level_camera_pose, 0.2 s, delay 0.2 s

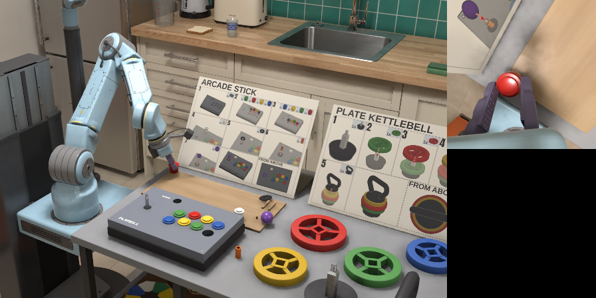R -153 871 1655, 39 92 10, 25 0 -97, 33. Camera 912, 0 44 90, 100 -1 0
R462718664539592510525500403033

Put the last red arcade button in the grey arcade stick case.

R462714663539592510525500403024
